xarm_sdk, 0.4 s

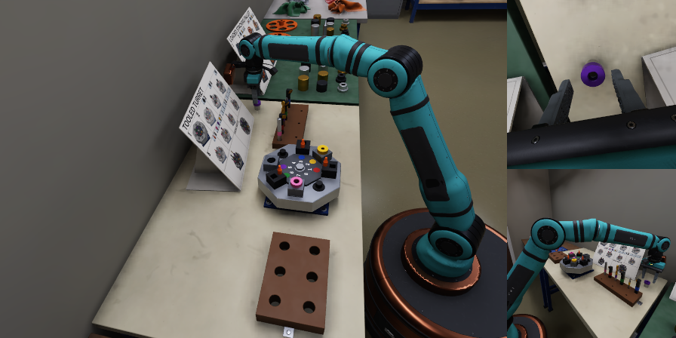R 820 -454 862, 0 -1 -100, 0 100 -1, 52. Camera 557 710 1573, 19 -70 -69, -98 -19 -7
arm.set_servo_cartesian([820.1, -454.2, 861.7, -179.6, 0.1, 179.9])
arm.set_gripper_position(404)

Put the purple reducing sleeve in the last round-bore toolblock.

arm.set_servo_cartesian([820.2, -451.8, 842.2, -179.6, 0.1, 179.8])
